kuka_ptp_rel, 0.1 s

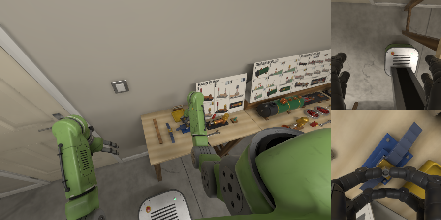R joints 17 15 12 85 123 144 66, 512 -328 48, 0 0 -100, 77 64 0, 8, tips 19 -12 130, 18 12 130, -18 6 129, -18 -6 129. L joints 4 -46 95 67 111 158 -163, 402 221 173, 0 0 -100, 0 -100 0, 126, tips 18 74 147, 18 -74 147, -18 -74 147, -18 74 147. Torso joints 813. Base. Camera 107 -23 775, 61 -19 -77, -30 -95 0

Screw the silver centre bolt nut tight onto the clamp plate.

R: PTP_REL {A1 0.27, A2 -0.11, A3 -0.92, A4 1.41, A5 -0.69, A6 0.86, A7 11.74}
R: GRIP(0.0)
